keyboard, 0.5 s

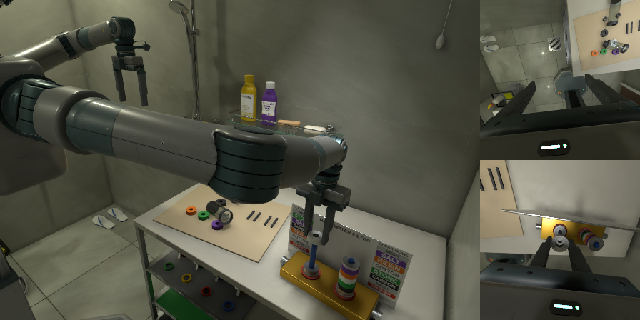R 217 507 615, 0 100 0, 75 0 -66, 42. L -420 233 1082, 0 100 0, 82 0 -57, 128. Base. Camera 678, 0 41 91, 100 -1 0

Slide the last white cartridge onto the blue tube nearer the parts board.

R> f67 x6
